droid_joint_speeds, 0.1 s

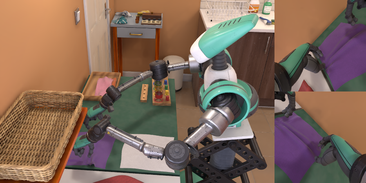R joints 87 6 -82 61 47 -63 50, 664 60 833, 0 0 -100, 98 19 0, 39, tips 15 20 124, 23 74 125, 7 75 124, -10 41 65, -21 39 59. L joints 67 44 -51 78 56 -62 14, 669 262 832, -1 0 -100, -98 20 1, 26, tips 15 -27 124, 23 -67 125, 6 -68 125, -10 -40 65, -21 -39 59. Torso joints 196. Base. Camera 346 1244 1782, 7 -85 -52, -100 -9 1

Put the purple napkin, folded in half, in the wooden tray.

[-0.03, -0.01, -0.01, -0.03, -0.02, 0.03, 0.00, 0.60, 0.003, -0.049, 0.007, 0.000, 0.028, 0.007, 0.000, 0.021, 0.007, 0.000, 0.000, 0.000, -0.001, 0.000, 0.019, -0.01, -0.02, -0.01, -0.01, -0.02, 0.01, 0.02, 0.68, 0.000, 0.000, 0.000, 0.000, 0.000, 0.000, 0.000, 0.000, 0.000, 0.000, 0.000, 0.000, 0.000, 0.000, 0.000, 0.000, 0.000, 0.000, 0.00]
